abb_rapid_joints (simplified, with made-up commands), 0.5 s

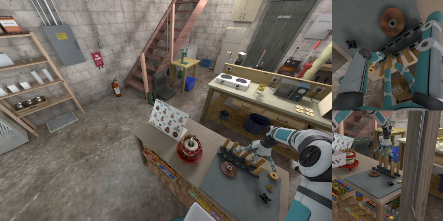R joints -3 43 85 0 52 0, 670 31 220, -1 0 -100, 100 6 -1, 36, tips 0 -26 146, 109 -35 133, 15 21 147, -15 21 146, -113 -36 129. Torso joints 799. Base. Camera 7 242 954, 57 49 -66, 65 -76 0
MoveAbsJ [-2.8,43.4,85.4,0.1,51.6,-0.5], v10, fine, tool0;
g_MoveTo 36.2;
Set_thumb [0.0,-26.2,146.0];
Set_index [109.0,-35.3,132.7];
Set_middle [15.4,20.8,146.6];
Set_ring [-15.3,21.3,146.4];
Set_little [-112.9,-36.4,129.0];
Set_torso [799.3];
Set_base [0.0,0.0,0.0];

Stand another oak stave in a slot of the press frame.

MoveAbsJ [5.4,50.1,80.3,0.0,49.6,-6.5], v300, fine, tool0;
g_MoveTo 36.4;
Set_thumb [0.0,-26.3,146.0];
Set_index [111.8,-36.1,129.4];
Set_middle [15.5,20.9,146.6];
Set_ring [-15.3,21.4,146.3];
Set_little [-112.6,-36.2,129.1];
Set_base [0.0,-0.1,0.0];
